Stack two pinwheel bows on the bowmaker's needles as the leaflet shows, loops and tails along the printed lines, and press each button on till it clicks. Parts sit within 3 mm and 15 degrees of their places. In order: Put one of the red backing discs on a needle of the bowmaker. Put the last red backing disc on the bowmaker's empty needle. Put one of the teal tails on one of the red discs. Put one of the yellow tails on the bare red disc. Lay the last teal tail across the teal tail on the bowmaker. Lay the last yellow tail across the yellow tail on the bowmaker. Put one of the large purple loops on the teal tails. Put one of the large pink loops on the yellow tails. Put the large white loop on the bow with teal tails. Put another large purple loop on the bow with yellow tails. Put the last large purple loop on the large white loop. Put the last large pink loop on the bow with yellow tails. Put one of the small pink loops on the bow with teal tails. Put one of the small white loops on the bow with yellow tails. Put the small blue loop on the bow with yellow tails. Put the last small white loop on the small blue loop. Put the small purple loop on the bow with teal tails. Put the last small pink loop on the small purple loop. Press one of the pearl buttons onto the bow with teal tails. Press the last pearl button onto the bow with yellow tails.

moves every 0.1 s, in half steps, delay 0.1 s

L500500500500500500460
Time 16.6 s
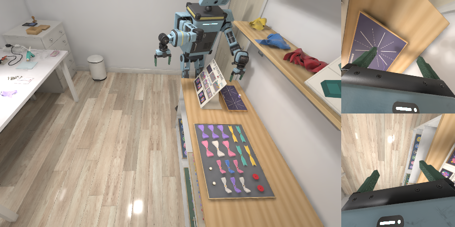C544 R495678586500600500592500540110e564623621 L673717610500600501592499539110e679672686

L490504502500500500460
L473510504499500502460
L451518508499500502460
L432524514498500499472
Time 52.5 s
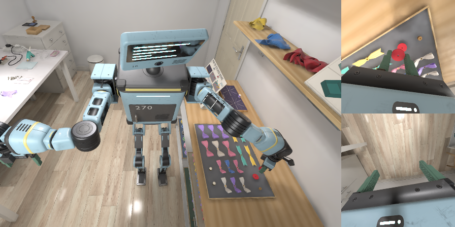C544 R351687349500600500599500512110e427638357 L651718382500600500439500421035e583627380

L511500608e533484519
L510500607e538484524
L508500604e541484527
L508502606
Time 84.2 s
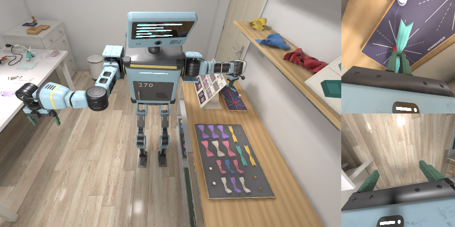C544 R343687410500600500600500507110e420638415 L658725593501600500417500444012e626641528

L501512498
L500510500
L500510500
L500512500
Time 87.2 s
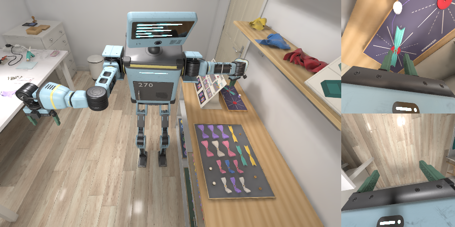C544 R343687410500600500600500507110e420638415 L659718585500600500416500446031e628638516

L515496400500508500500
L511500398499510502500
L507500397499510502500
L504500396500510500500
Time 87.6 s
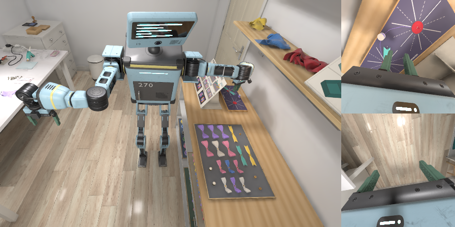C544 R343687410500600500600500507110e420638415 L662717563500600500412500452031e628634496

L502500395500512500500
L497500398499512502500
L492500398499512502500
L490502397500512500500
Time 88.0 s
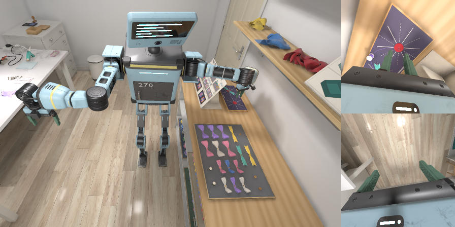C544 R343687410500600500600500507110e420638415 L663717543500600500409500459031e625631482

L488500397500512500500
L484500397499512502500e462478430
L479500400499512502500
L475500401500512500500
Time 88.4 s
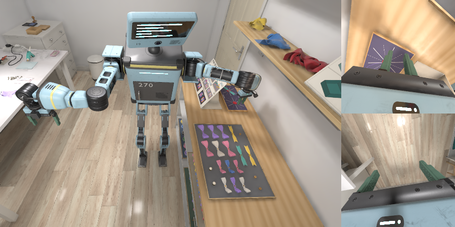C544 R343688410500600500600500507110e420638415 L659717517500600500405500468031e615626462

L473500400500512500500
L470500401500512500500
L465500404500512500500e445480445
L462500405499512502500
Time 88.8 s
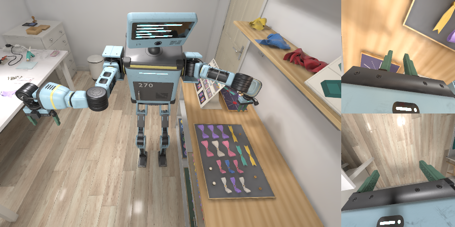C544 R343687410500600500600500507110e420638415 L654717498501600500403501476031e606624451

L460500406499510502500
L456502407500510500500
L453502408500510500500
L452504412500510500500e434486463
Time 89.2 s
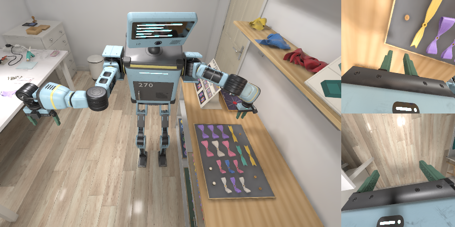C544 R343688410500600500600500507110e420638415 L645717477500600500401500484031e592620439

L453518421500510500500
L458532431500508500500
L471546454500506500500
L485552476
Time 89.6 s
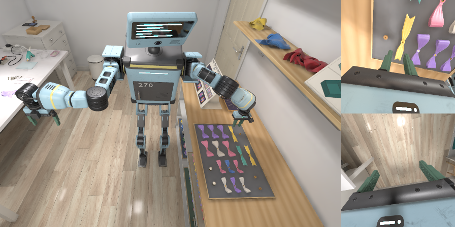C544 R343687410500600500600500507110e420638415 L635721460501600500400501491031e579620432

L494544492499502502500
L499528497
L500512500
hold
